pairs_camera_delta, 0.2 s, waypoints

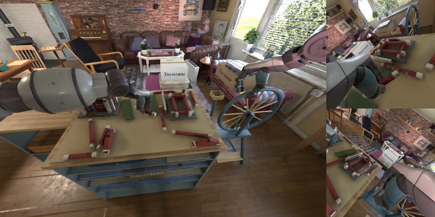R 369 -78 506, 0 74 67, -28 -64 72, 30, tips 21 33 153, 29 83 154, 5 83 154. L -107 5 657, 0 75 66, -49 58 -65, 15, tips 22 -40 152, 29 -76 154, 6 -76 154. Base. Head -6 42. Camera 1415, 0 -74 -67

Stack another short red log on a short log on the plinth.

R: position x=+0 y=+0 z=+0 rotation rx=+0.0 ry=-0.1 rz=+0.1 thumb thumb_x=+0 thumb_y=-1 thumb_z=+0 index index_x=+0 index_y=-1 index_z=+0 middle middle_x=+0 middle_y=+0 middle_z=+0 | L: position x=+58 y=-8 z=+10 rotation rx=+0.5 ry=-6.3 rz=-5.7 grip=-15 thumb thumb_x=+1 thumb_y=-14 thumb_z=-4 index index_x=+0 index_y=+10 index_z=-3 middle middle_x=+1 middle_y=+6 middle_z=-2 | base forward=+0 left=+0 turn_left=+0.0
